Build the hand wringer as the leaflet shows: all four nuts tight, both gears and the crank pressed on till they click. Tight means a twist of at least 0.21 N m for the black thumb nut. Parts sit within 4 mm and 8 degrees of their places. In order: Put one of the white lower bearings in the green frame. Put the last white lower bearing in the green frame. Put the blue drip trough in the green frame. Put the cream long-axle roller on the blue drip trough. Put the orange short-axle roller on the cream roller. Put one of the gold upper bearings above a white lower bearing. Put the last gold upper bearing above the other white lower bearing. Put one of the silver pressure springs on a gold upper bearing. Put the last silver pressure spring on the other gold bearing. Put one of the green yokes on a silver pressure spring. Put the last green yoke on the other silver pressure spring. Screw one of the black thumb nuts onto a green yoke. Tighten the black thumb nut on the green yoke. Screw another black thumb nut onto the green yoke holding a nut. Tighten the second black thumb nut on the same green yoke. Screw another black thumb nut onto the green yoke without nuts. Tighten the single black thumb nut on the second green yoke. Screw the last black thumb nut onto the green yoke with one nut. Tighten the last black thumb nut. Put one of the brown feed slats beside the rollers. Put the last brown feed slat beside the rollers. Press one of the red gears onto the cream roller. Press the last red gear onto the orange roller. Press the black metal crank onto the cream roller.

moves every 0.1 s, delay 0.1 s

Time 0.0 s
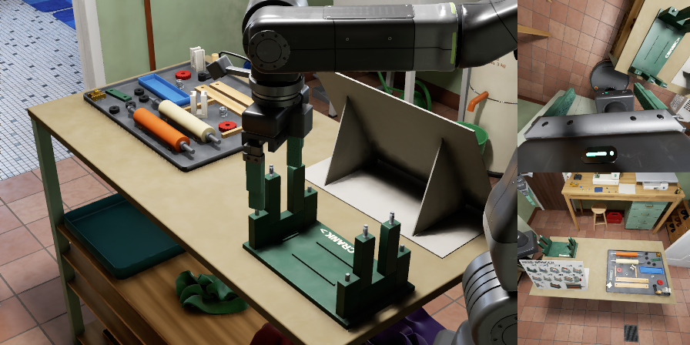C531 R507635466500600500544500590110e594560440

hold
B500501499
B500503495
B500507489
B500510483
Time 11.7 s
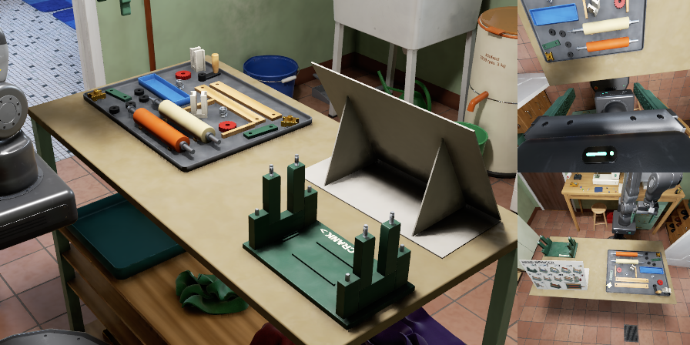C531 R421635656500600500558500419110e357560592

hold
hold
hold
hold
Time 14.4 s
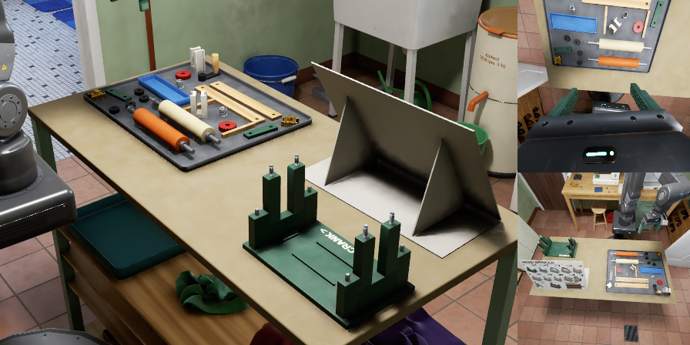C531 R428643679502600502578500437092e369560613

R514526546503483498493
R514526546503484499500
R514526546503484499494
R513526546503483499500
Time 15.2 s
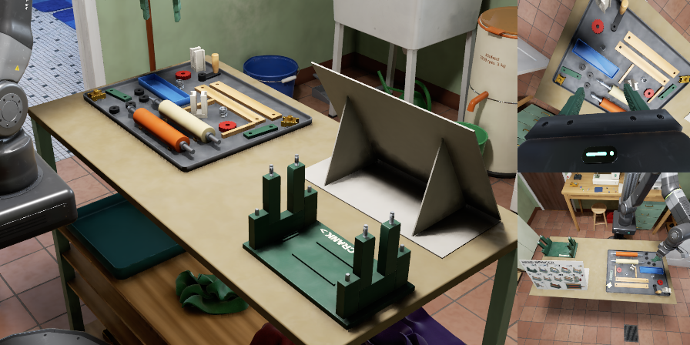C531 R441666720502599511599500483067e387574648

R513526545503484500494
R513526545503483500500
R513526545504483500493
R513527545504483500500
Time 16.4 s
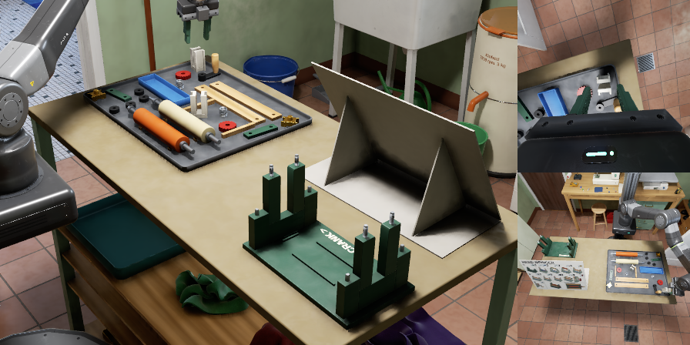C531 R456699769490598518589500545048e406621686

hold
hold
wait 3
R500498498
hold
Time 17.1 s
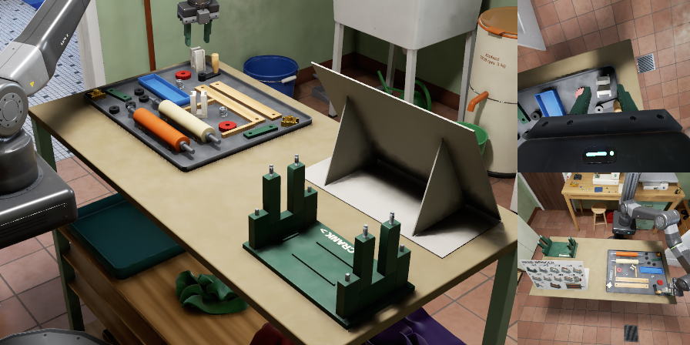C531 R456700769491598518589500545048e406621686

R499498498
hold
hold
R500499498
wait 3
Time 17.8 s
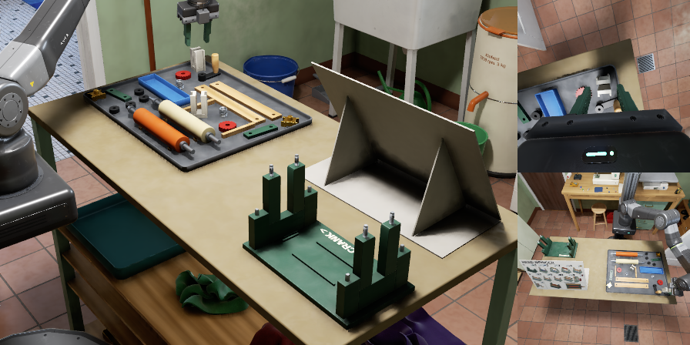C531 R456700768491598518589500545048e406620686

hold
R499508499500499500500
R499516500
R499518500
R500513499
R499508498
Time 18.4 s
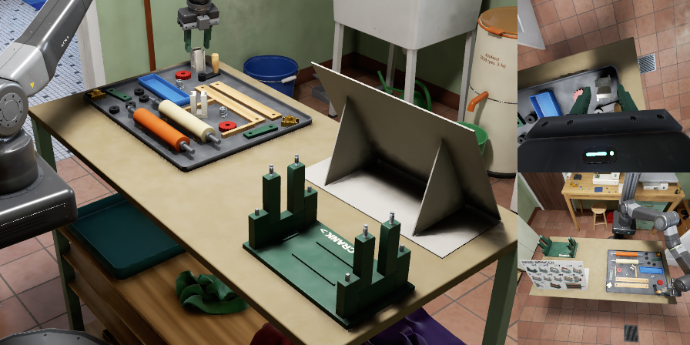C531 R456706769490598518589500546048e407623687

R500504499
R500501499
hold
hold
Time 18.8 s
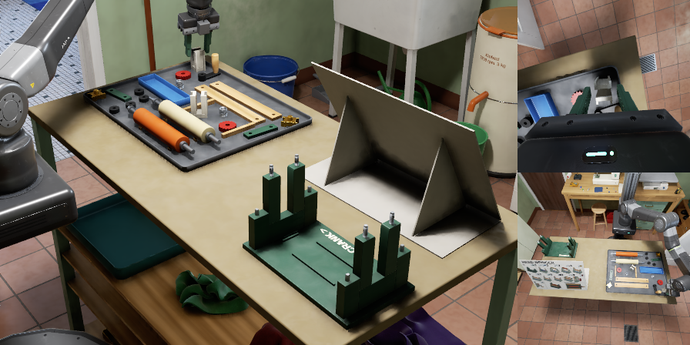C531 R456708769490598518589500546048e407624687

R500499499501500500460
R500499499500500500460
R500498499500500500460
R499499499500500500460
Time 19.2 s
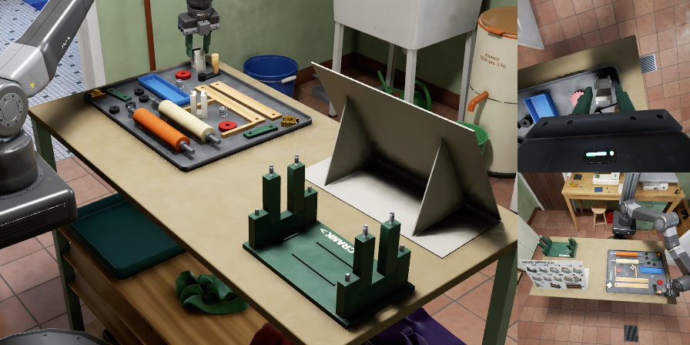C531 R456708769490598518589500546029e407624687

R499499498500500500490
R499499498500500500490
R500499499500500500490
R500499499
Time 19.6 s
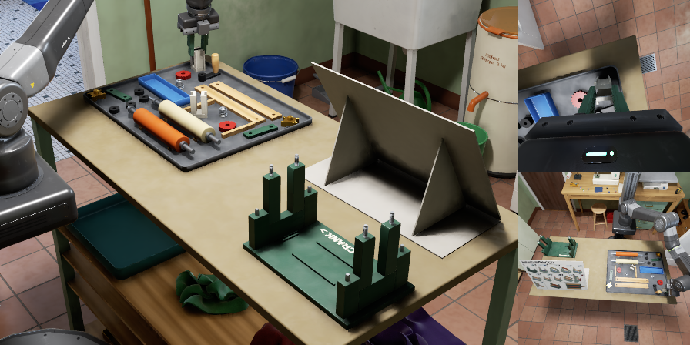C531 R456708769491598518589500546029e407624687

hold
hold
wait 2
R502487491500502500500
R505475482500504500500
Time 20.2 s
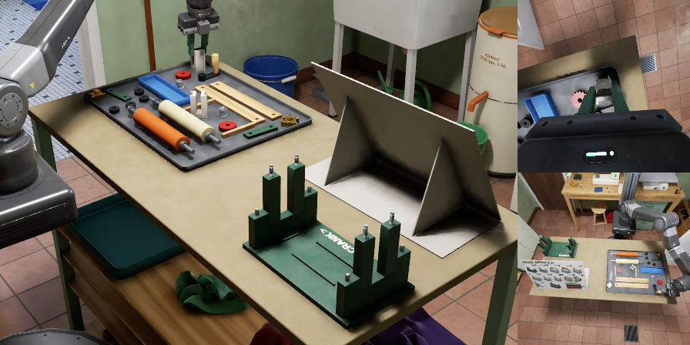C531 R456707768491598518589500545029e407622686

R509471468501506500500
R512477455500508500500
R515481449500509500500
R515483448500510500500
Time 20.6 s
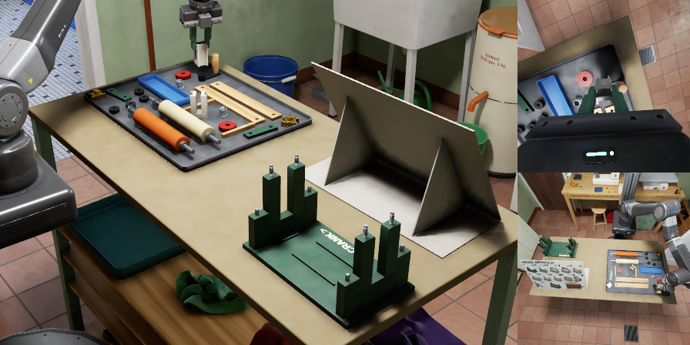C531 R461697751493598520594500535029e407605675

R514485448499510500500
R514485448499509500500
R515486448500509500500
R515486447500510500500
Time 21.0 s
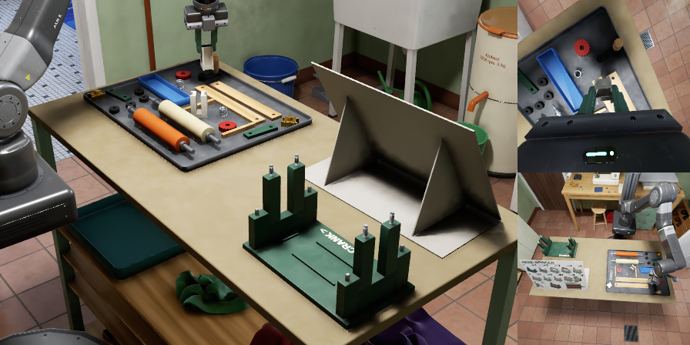C531 R467691728496598521598500521029e408591660

R515487447499510500500
R515487447499509500500
R515487448500509500500
R515487448500510500500
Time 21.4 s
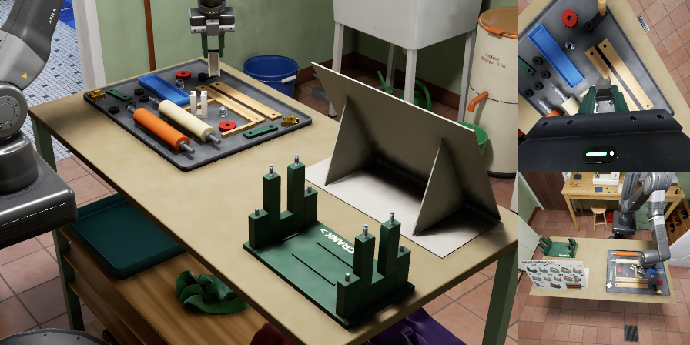C531 R473685705499598521600500506029e407582647

R515487448499510500500
R514487448499509500500
R514487448500509500500
R514487447500510500500
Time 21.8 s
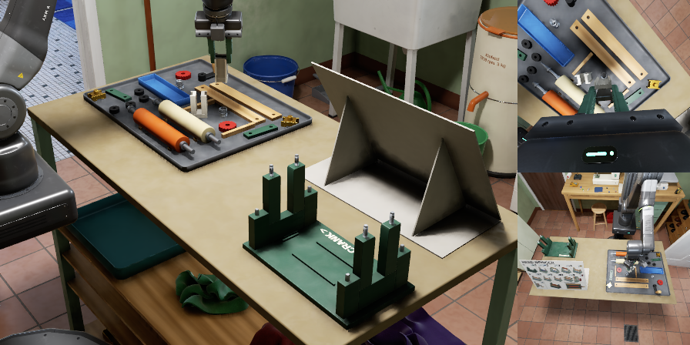C531 R479680683502598521600500492029e406576634

R515487447499510500500
R515487448499509500500
R514487449500509500500
R514487448500510500500
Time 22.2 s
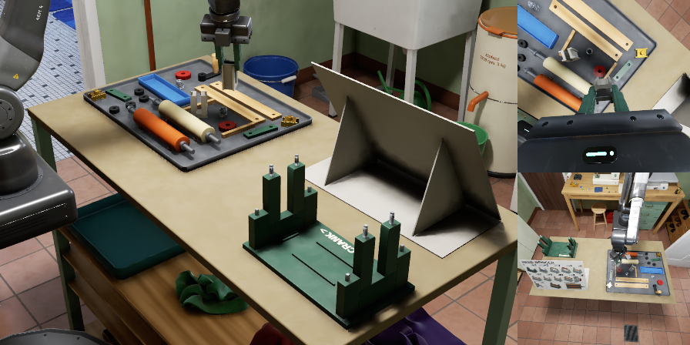C531 R486675660505598521597500477029e405572623

R514487448499510500500
R514487448499509500500
R515487448500509500500
R515487448500510500500
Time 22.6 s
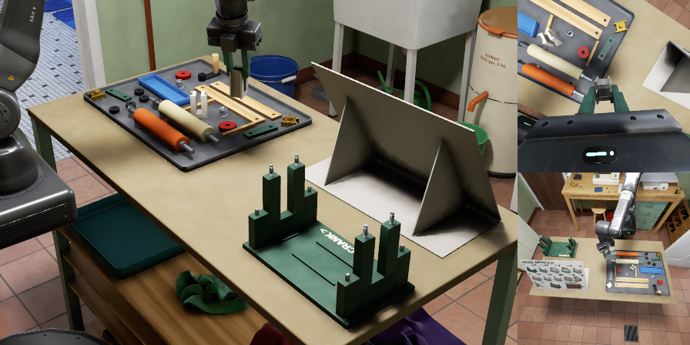C531 R492669637507598520593500463029e405570614

R514487448499510500500
R514487449499509500500
R514487449500509500500
R514488448500510500500
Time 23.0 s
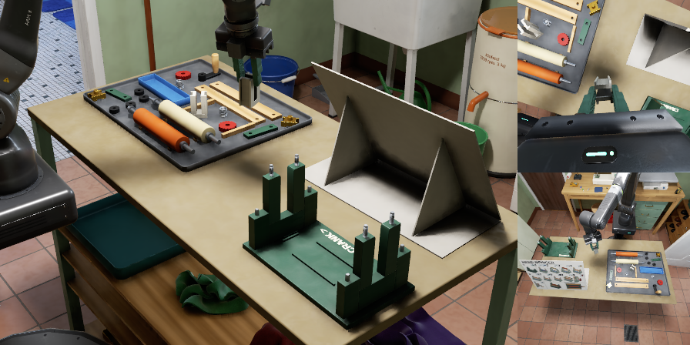C531 R498664614510598518587501450029e407570606

R513488448499510499500
R513487448499510499500
R514487448499510500500
R514489448500509500500
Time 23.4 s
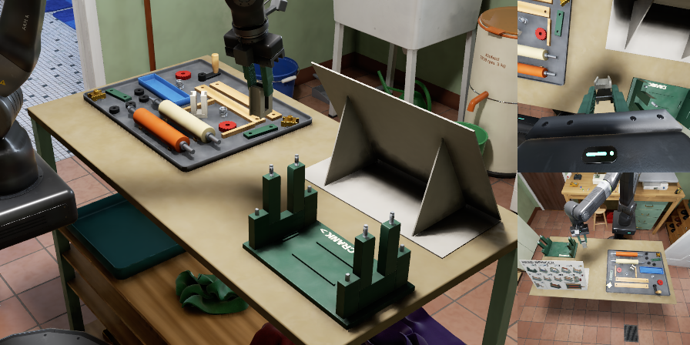C531 R504659591513598516578500438029e410571599

R514493448500509500500
R514495448499510500500
R514500448499510500500
R513506451500509499500
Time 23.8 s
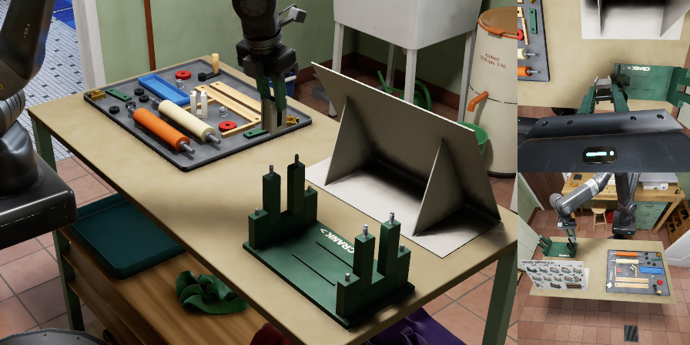C531 R510657568514598514569500427029e417575590

R510516462500508499500
R506523475499507500500
R502521488499505500500
R500514497
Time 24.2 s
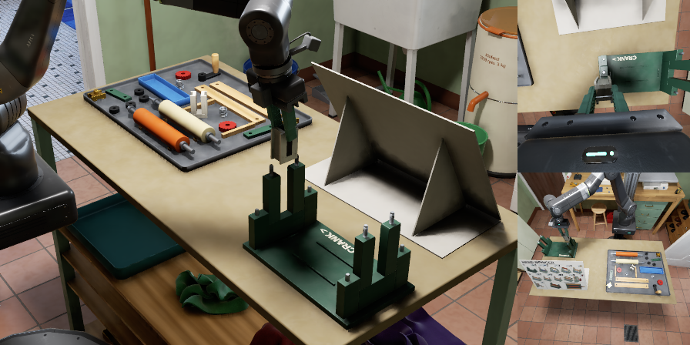C531 R514666555516598512561500421029e423580584

R498506500
hold
hold
hold
R499499501
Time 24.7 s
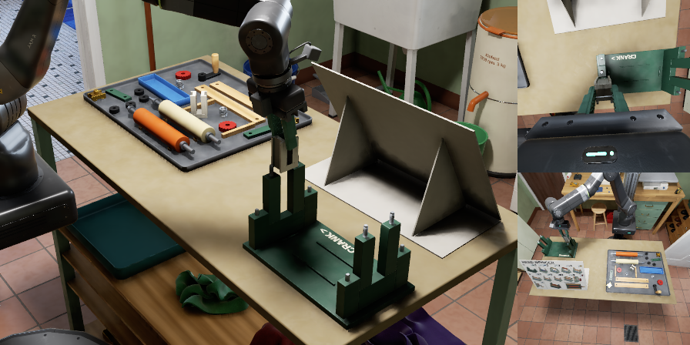C531 R514668555516598512561500420029e423580584

hold
R498499502
R498499503
R498499502
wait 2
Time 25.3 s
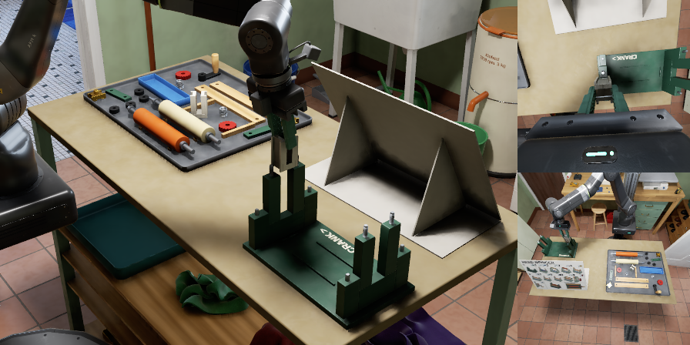C531 R513668556516598512561500420029e423580585

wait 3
R499502500
R498505500
R498506500
R499507500
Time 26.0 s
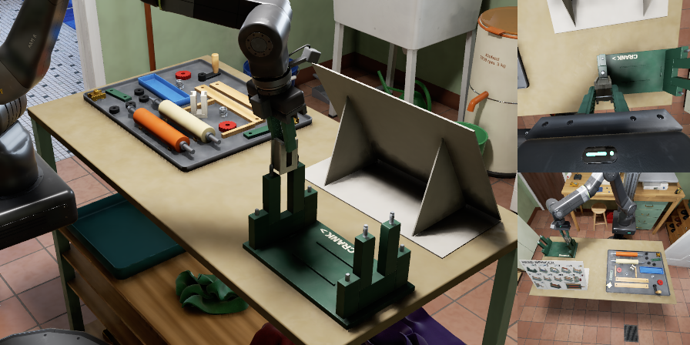C531 R513670556516598512561500420029e424580584

R499512501
R498517501
R498523500
R499528500
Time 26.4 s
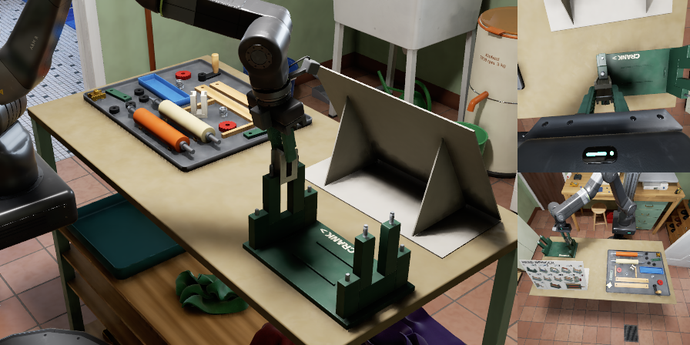C531 R513679556516598512561500420029e426582584

R499530500
R499528501
R498527501
R498523500
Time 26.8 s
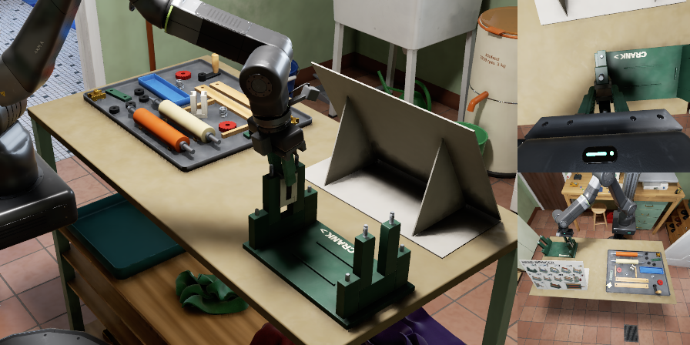C531 R513690556516598512561500420029e431586583

R498516500
R499508500
R499502501
hold
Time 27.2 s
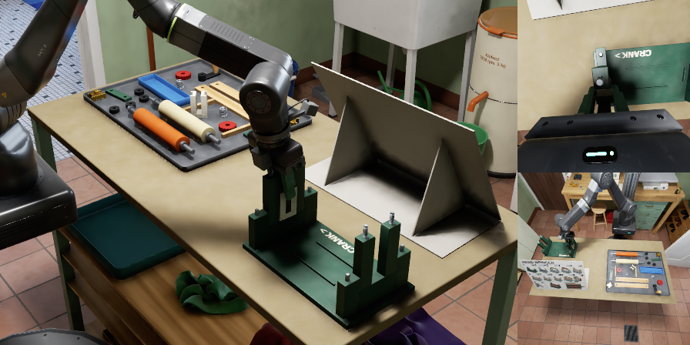C531 R513695556516598512561500420029e433588582

hold
R499499500500500500510
R499499500500500500508
hold
hold
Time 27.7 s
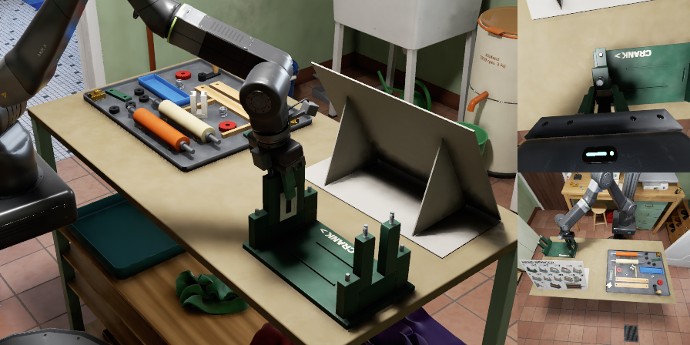C531 R513695556516598512561500420038e433588582

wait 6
R498499500
hold
hold
hold
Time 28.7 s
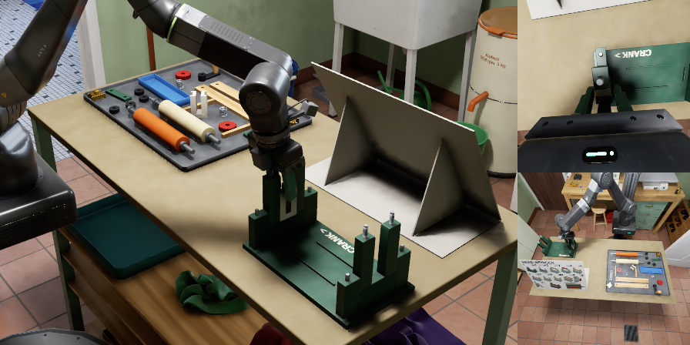C531 R513695556516598512561500420037e433588582

R499484500
R499467500
R498454500
R498451500
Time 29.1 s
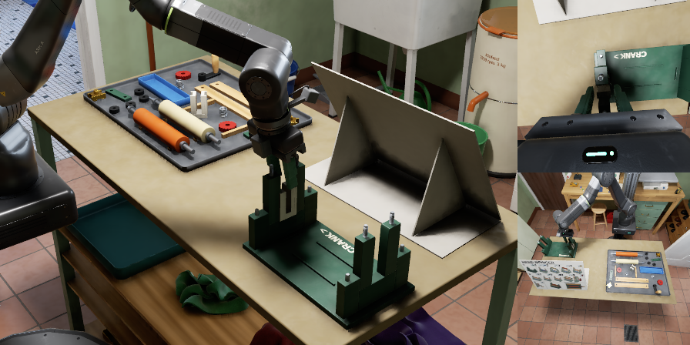C531 R513684556516598512561500420037e428584583

R499453500
R499462500
R499479501
R499493501
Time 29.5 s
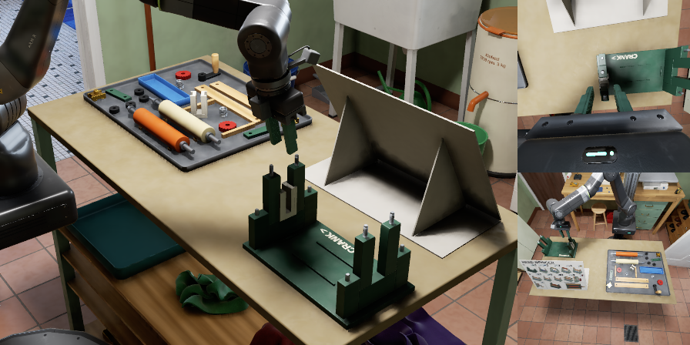C531 R513668555516598512561500420037e423580584

hold
hold
B500499500
B499492500
B498479500
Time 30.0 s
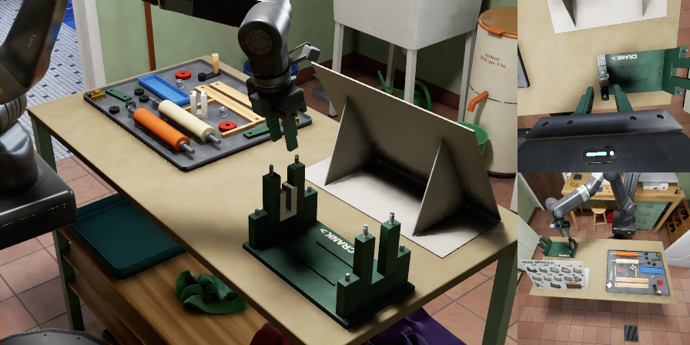C531 R513668555516598512561500420037e424580583

B497464501
R500500497 B496452501
B495445501
B495442501
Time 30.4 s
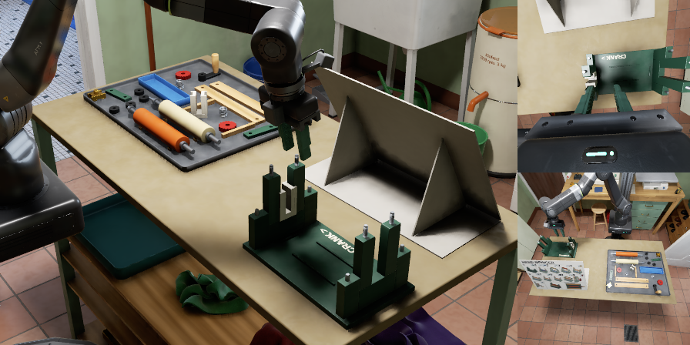C531 R522668541516598512561500421037e434580567

B495443501
B495448500
B496457500
B497469500
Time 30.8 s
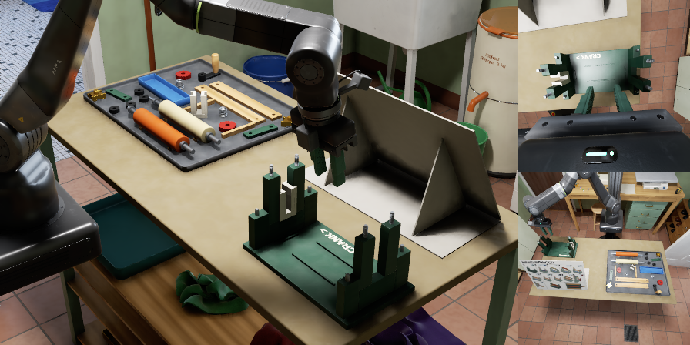C531 R534668520516598512561500421037e445580548

B498484501
hold
hold
hold
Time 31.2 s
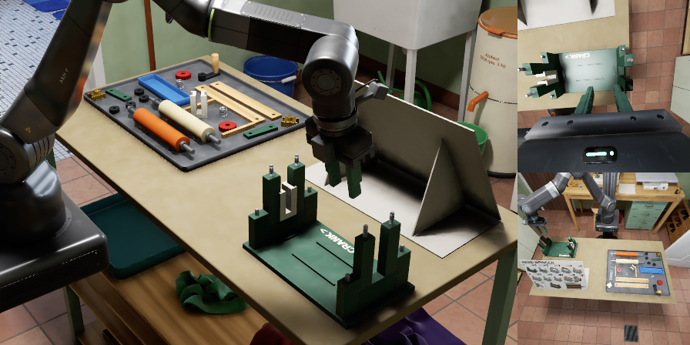C531 R537668516516598512561500421037e447580544

hold
hold
hold
hold
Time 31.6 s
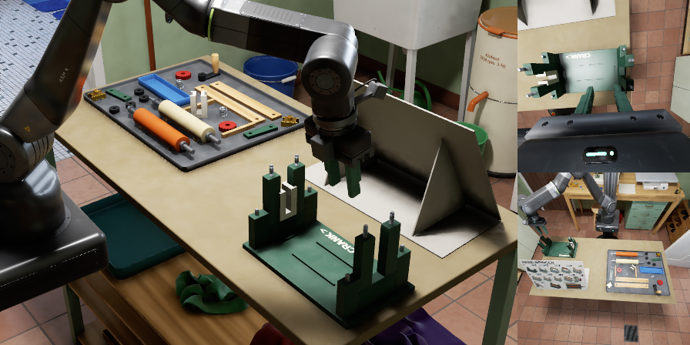C531 R537668516516598512561500421037e447580544

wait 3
R494494511500501500500
R488489524499503501500
R481492538499504501500
R478499546499505501500
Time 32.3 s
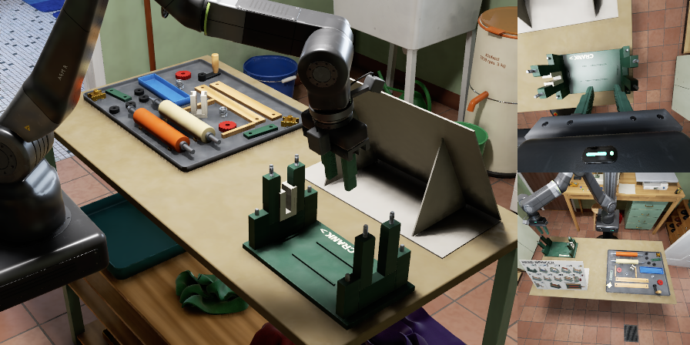C531 R534665523516598511559500419037e442576549

R476504549499505501500
R476505549499505501503
R476506549499505502500
R477507549500505502500
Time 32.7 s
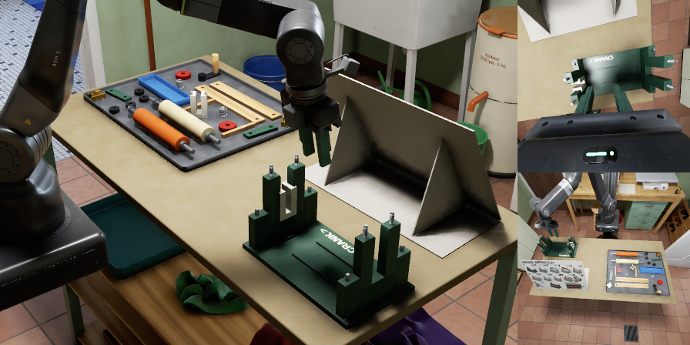C531 R525667544515599508552499415037e433570559

R477508549500505501500
R476508549500505501504
R476509549500505502500
R477508549499505502500
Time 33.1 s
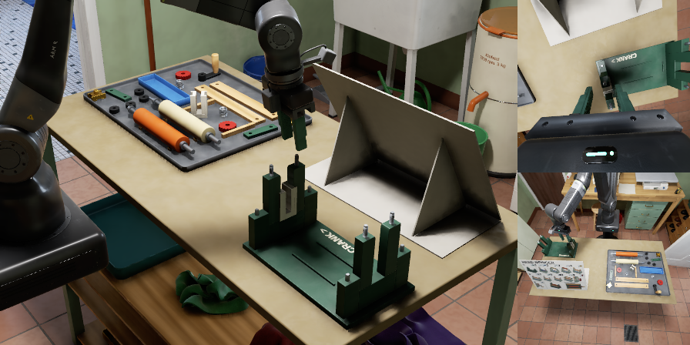C531 R516671566513599507545500411041e427568566

R477508549499505502500
R476508549500505501500
R476509549500504501500
R477508549500505502503
